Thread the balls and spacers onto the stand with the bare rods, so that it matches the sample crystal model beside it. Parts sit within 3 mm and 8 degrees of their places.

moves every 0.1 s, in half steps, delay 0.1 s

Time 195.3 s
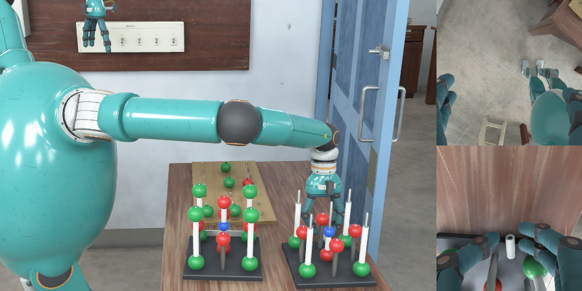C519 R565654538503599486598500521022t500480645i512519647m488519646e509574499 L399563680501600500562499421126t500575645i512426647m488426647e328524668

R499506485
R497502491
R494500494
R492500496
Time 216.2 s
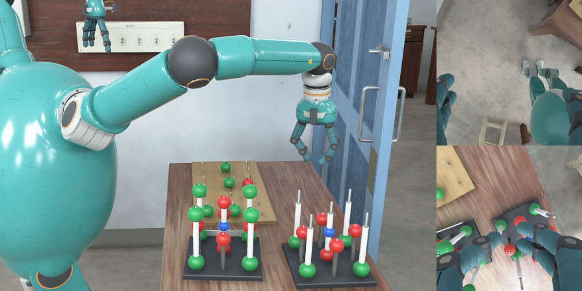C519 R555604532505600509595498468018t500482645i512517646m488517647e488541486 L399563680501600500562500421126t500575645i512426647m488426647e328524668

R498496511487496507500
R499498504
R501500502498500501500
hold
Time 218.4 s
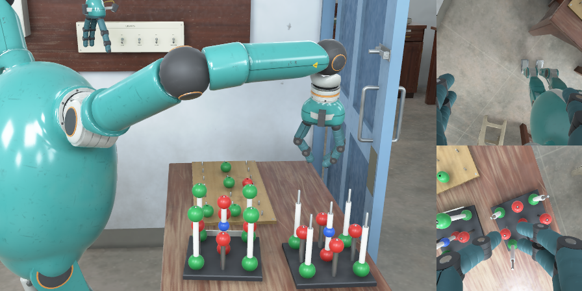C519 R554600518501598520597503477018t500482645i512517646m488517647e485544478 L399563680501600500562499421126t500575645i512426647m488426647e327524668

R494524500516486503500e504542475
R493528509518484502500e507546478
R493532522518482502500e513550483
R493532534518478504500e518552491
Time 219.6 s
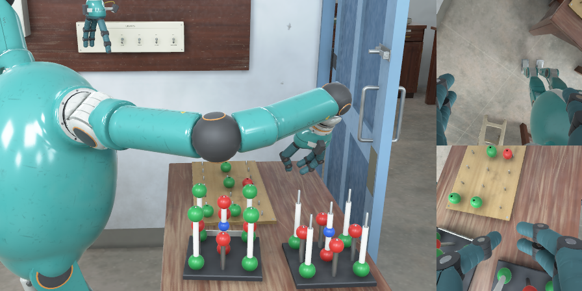C519 R546616550475585547592507537018t500482645i512517646m488517647e499575480 L400563680501600500562500421126t500575645i512426647m488426647e328524668

R475500596507458491500e536514559
R474494594504458488500e536504566
R474488590501456485500e533494569
R471486587501456485500e529488570
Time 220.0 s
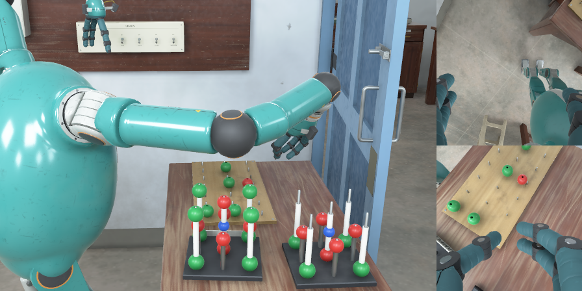C519 R540614571467585540575498566018t500482645i512517646m488517647e507578493 L400563680501600500562500421126t500575645i512426647m488426647e328523668

R472482582498458484500e525482570
R472476576498458482500e518474570
R470476572497458480500e515472567
R472470565495462480500e510466564
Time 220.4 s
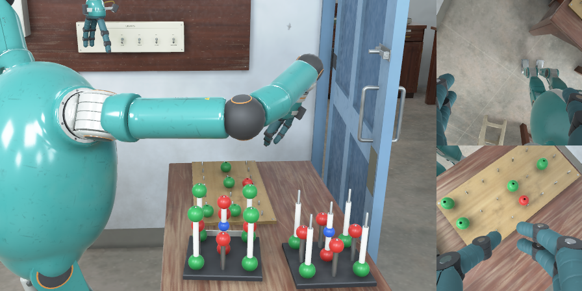C519 R534610588467590528549491587018t500482645i512517646m488517647e512574509 L399563680501600500562500421126t500575645i512426647m488426647e328524668

R472474559493464479500e507466561
R474466554495466479500e501460557
R474470547493468481500e498460554
R477470542493470481500e494460549
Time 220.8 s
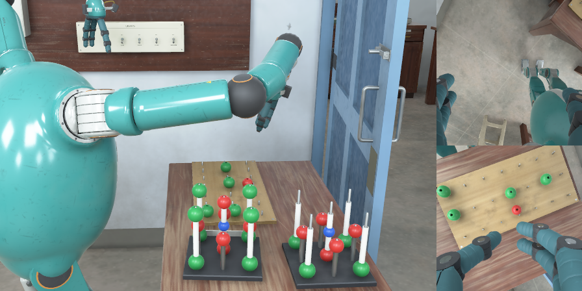C519 R528604600476596515522490597018t500482645i512517646m488517647e514566523 L399563680501600500562500421126t500575645i512426647m488426647e328524668

R481474536493472481500e493464545
R482470532493476481500e491464539
R484474527494480483500e491466535
R485476524495482485500e489468529
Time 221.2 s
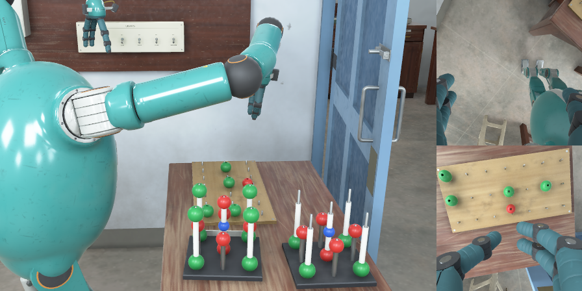C519 R524598608488599506501494600018t500482645i512517646m488517647e512558533 L400563680501600500562500421126t500575645i512426647m488426647e328523668

R488478519493484487500e488470527
R490480514494488489500
R491488512497490491500
R494488508497492492500
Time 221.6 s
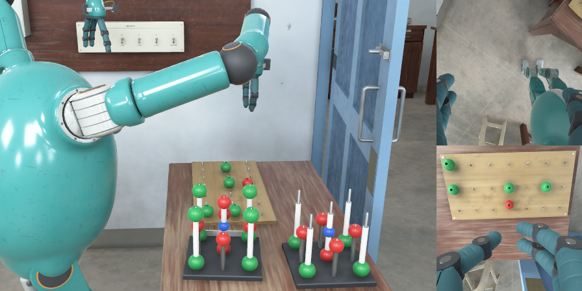C519 R522594611497600501489498599018t500482645i512517646m488517647e510552539 L399563680501600500562499421126t500575645i512426647m488426647e328523668

R498492505498494494500
R499496503
hold
hold
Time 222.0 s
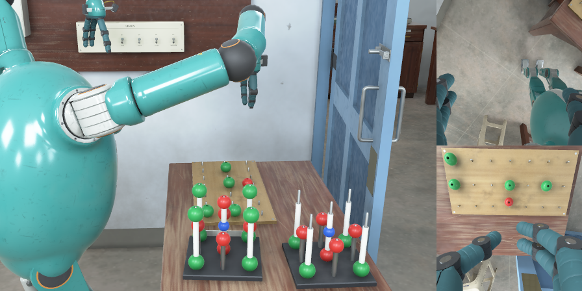C519 R521592612500600500486500599018t500482645i512517646m488517647e509550541 L399563680501600500562499421126t500575645i512426647m488426647e328524668

R500524500t500497500i500503500m500503500e503506497
R500550500t500489500i500511500m500511500e506514494
R500578500t500487500i500514500m500514500e510528492
R500594500
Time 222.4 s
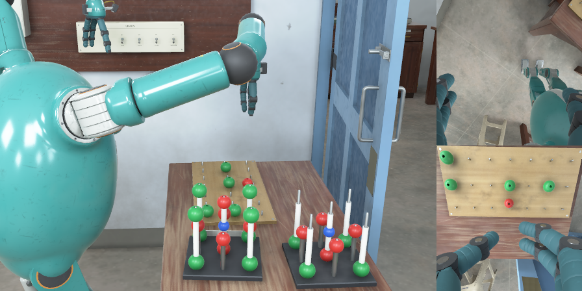C519 R521599612500600500486500599029t500476645i512522647m488522647e510552540 L399563680501600500562499421126t500575645i512426647m488426647e328524668

R499604498
R499602498
R500602500
R499602498e507542502
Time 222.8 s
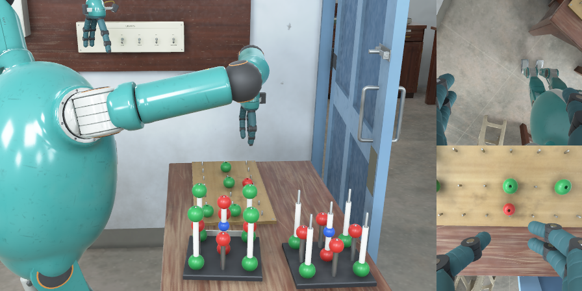C519 R521622612500600500486500599045t500469645i512531647m488531647e512562538 L400563680501600500562499421126t500575645i512426647m488426647e328523668

R499596498e505538502
R499584498e506538504
R499564498e503530503
R500540500500500500500
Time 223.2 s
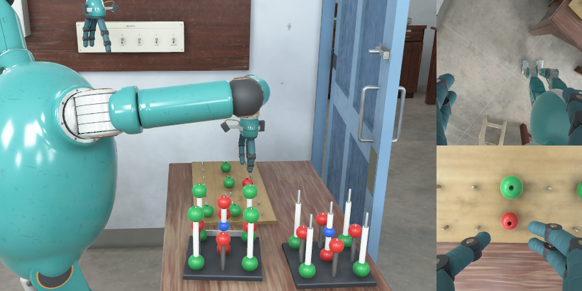C519 R521642612500600500486500599046t500468645i512531647m488531647e514571539 L400563680501600500562499421126t500575645i512426647m488426647e328524668

R501516502
hold
hold
hold
R499524498t500508500i500492500m500491500
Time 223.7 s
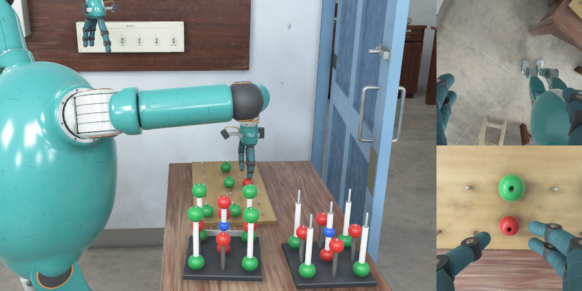C519 R521646612500600500486500599046t500468645i512531647m488531647e514574539 L399563680501600500562499421126t500575645i512426647m488426647e328523668

R499546498t500511500i500488500m500488500
R499546498t500511500i500488500m500488500
R500532500t500502499i500498499m500497499
R500518500t500506499i500496499m500495499
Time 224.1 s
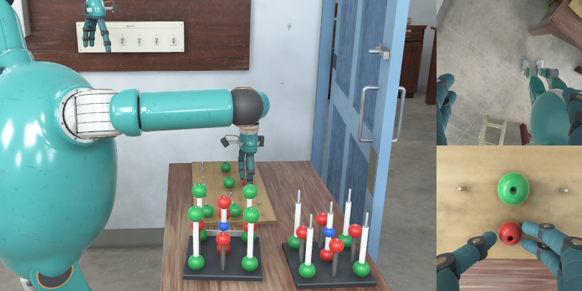C519 R521653612500600500486500599027t500478645i512522647m488521647e514577540 L400563680501600500562500421126t500575645i512426647m488426647e328523668

R500510500t500508498i500495499m500494498
Ri500494499
Ri500494499
Rt500508497m500494498
Ri500494498
hold
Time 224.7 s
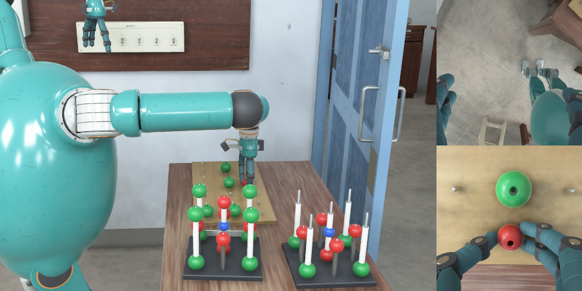C519 R521655612500600500486500599024t500479645i512521646m488520646e514579540 L399563680501600500562499421126t500575645i512426647m488426647e328523668

R500498500t500507498
R500478500
R501452496
R511438471
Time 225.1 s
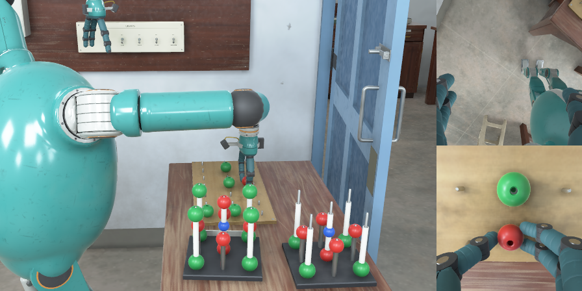C519 R521652612500600500486500599024t500479645i512520646m488520646e514578540 L400563680501600500562500421126t500575645i512426647m488426647e328524668

R522436443
R532446423e499460426
R535454413
R536458411
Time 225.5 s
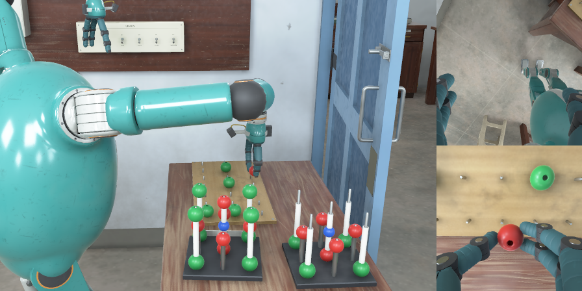C519 R526639599500600500486500599024t500479645i512520646m488520646e514570528 L400563680501600500562499421126t500575645i512426647m488426647e328524668

R536458409
R536458409
R536458411
R536458411498498501500
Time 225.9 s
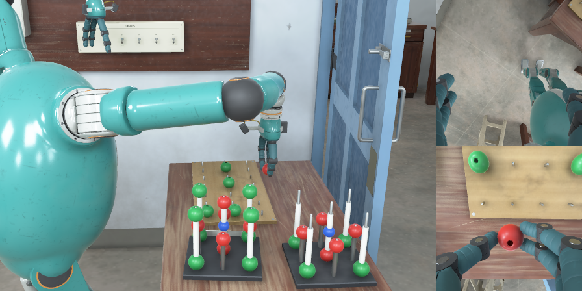C519 R534630579500600500486500599024t500479645i512520646m488520646e511565510 L399563680501600500562499421126t500575645i512426647m488426647e328524668

R536458409
R534460410e471476442
R536460409
R538464408
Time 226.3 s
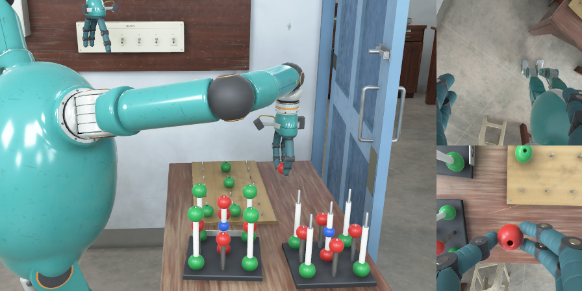C519 R542621559500600500485500599024t500479645i512520646m488520646e505560496 L400563680501600500562499421126t500575645i512426647m488426647e328524668

R537466406
R536474404
R538480404500498500500
R538486404
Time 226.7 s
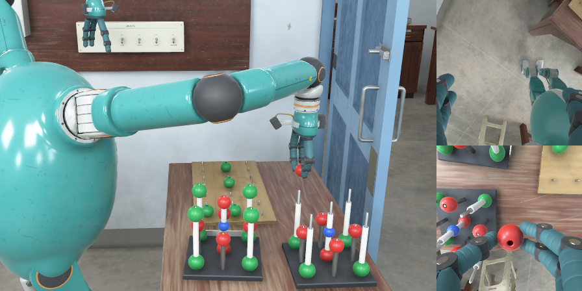C519 R551614538500600500485500599024t500479645i512520646m488520646e499558486 L399563680501600500562499421126t500575645i512426647m488426647e328524668

R538490404
R536494409
R532498417
R523500439
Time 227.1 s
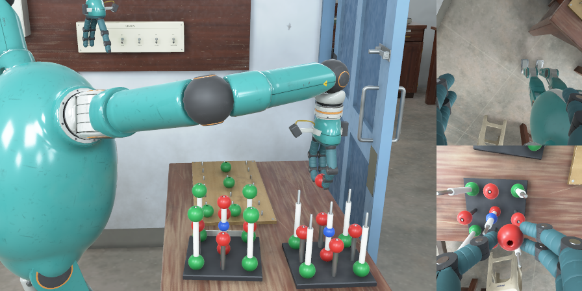C519 R559612517499600501484499599024t500479645i512520646m488520646e495557480 L399563680501600500562499421126t500575645i512426647m488426647e328524668

R514500461
R508500480
R502500495497500499500
hold
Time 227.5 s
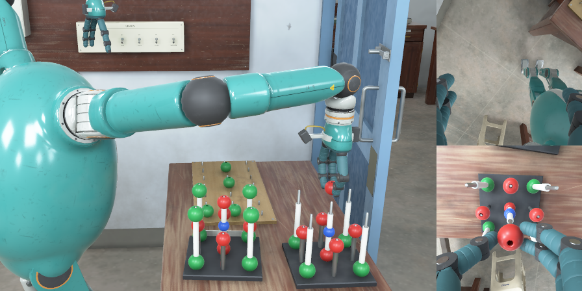C519 R562612510500600500484500599024t500479645i512520646m488520646e494558479 L400563680501600500562499421126t500575645i512426647m488426647e328524668

hold
R503512501
R504524501
R503528501
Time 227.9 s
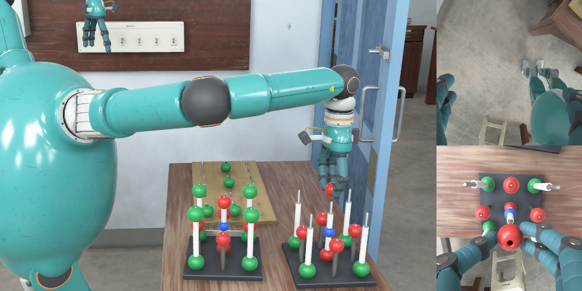C519 R562614510500600500484500599024t500479645i512520646m488520646e494558479 L399563680501600500562499421126t500575645i512426647m488426647e328524668

R500526500
R500528500
R500528500
R501524502
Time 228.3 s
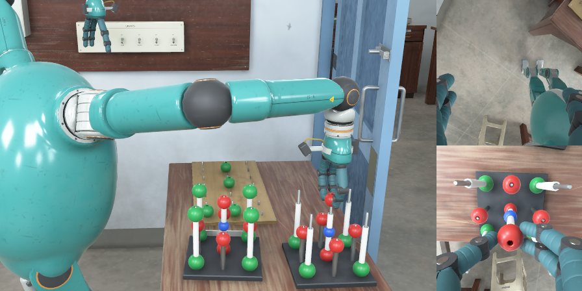C519 R562620510500600500484500599024t500479645i512520646m488520646e495559479 L399563680501600500562499421126t500575645i512426647m488426647e328524668

R500520500t500508497m500495499
R500512500
hold
hold
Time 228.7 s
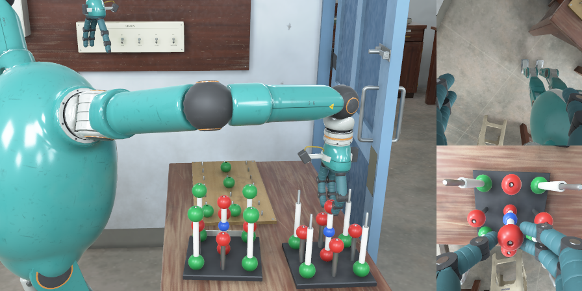C519 R562624510500600500484500599024t500479645i512520646m488520646e495560479 L400563680501600500562499421126t500575645i512426647m488426647e328524668

R500502500t500506498i500495499m500496499
R500504500t500502500i500498500m500499500
Rt500499500i500501500m500501500
Rt500498500i500502500m500502500
R500496500t500497500i500503500m500504500
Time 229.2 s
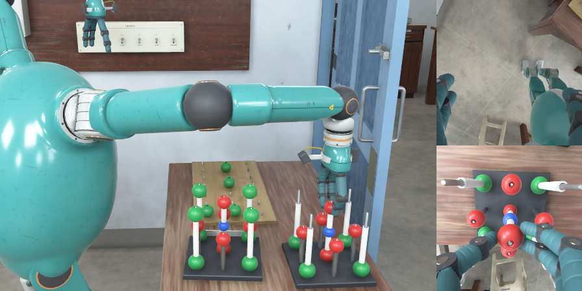C519 R562624510500600500484500599025t500478645i512521646m488520647e495560479 L400563680501600500562499421126t500575645i512426647m488426647e328524668

R499488503t500496500i500504500m500505500
R494468506t500490500i500510500m500511500
R483454517
R462454543t500493500
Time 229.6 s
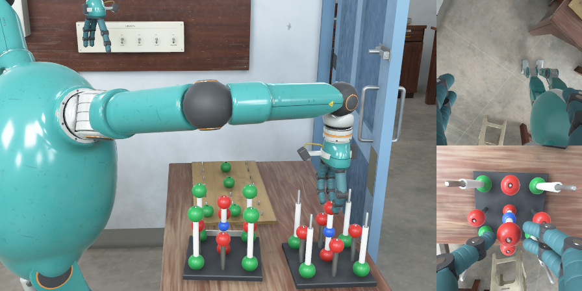C519 R562621511500600500484500599035t500473645i512526647m488526647e494559479 L400563680501600500562500421126t500575645i512426647m488426647e328524668

R440464566
R429480576
R427494581i500501500
R427500581503500501500t500499500
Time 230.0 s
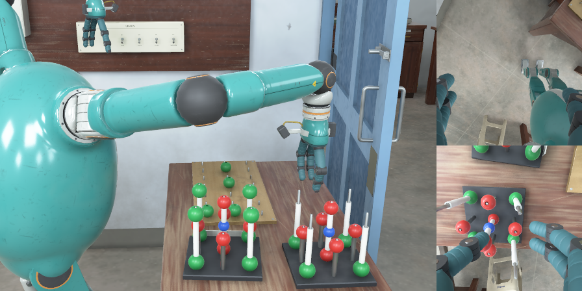C519 R550613523500600499484501599049t500467645i512532647m488533647e492556477 L399563680501600500562500421126t500575645i512426647m488426647e328524668

R427506581e506494511
R428518578e512496515
R430528578e517502519
R434546572e521506524
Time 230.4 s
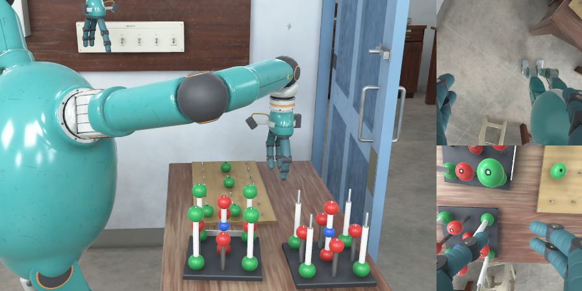C519 R534615541501600500484500599050t500466645i512533647m488533647e493555478 L399563680501600500562500421126t500575645i512426647m488426647e328524668

R439560568
R445570562
R451580553
R457582545
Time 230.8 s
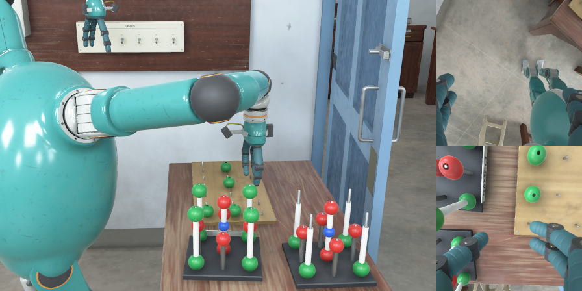C519 R520627556500600500484500599050t500466645i512533647m488533647e499558485 L400563680501600500562500421126t500575645i512426647m488426647e328524668

R463576539
R472556529
R481536519
R491518510
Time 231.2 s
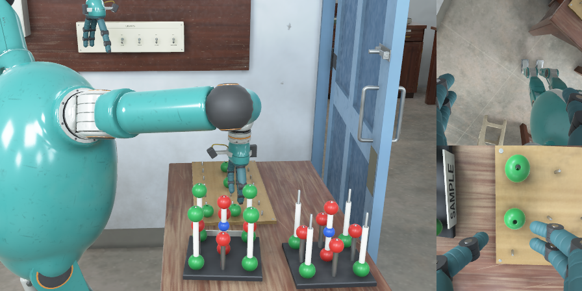C519 R512643564500600500484500599050t500466645i512533647m488533647e505564493 L400563680501600500562500421126t500575645i512426647m488426647e328524668

hold
hold
R499524498t500504500i500496500m500496500
R497546499t500512500i500488500m500488500
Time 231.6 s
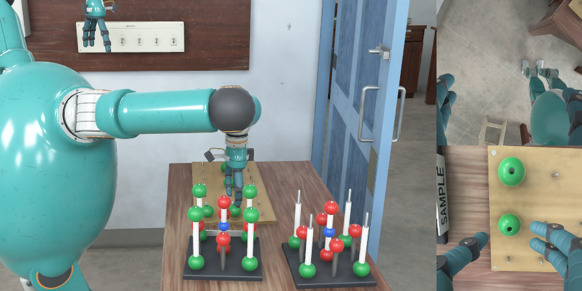C519 R510645565500600500484500599050t500466645i512533647m488533647e506566494 L399563680501600500562499421126t500575645i512426647m488426647e328524668

R497546499m500488500
R500532500t500501500i500499500m500498500
R500518500t500505499i500496499m500496499
R500508500t500508498i500494498m500494498
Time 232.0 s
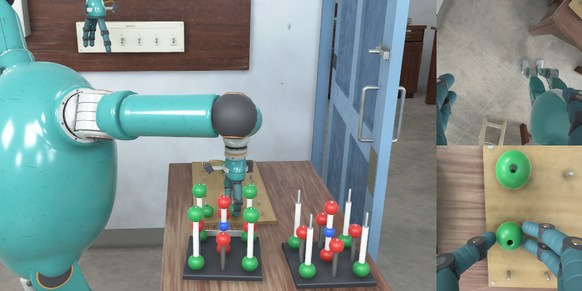C519 R510654565500600500484500599031t500475645i512523647m488523647e507570495 L400563680501600500562499421126t500575645i512426647m488426647e328524668

Rt500510497i500492498m500492498
Rt500508498
hold
hold
